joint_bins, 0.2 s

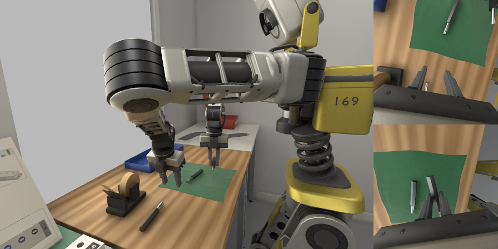R joints 92 21 -117 119 -101 66 -7, 308 -51 67, 0 0 -100, -96 -29 0, 16. L joints 94 51 -121 113 -90 48 -28, 386 161 67, 2 -30 -95, -100 -6 0, 43. Torso joints 439. Base. Camera 65 653 386, 45 -87 -20, -89 -46 -3

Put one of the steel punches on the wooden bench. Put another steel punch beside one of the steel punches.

117 117 130 118 122 129 169 0 137 143 124 127 126 149 117 106 128 128 128 128
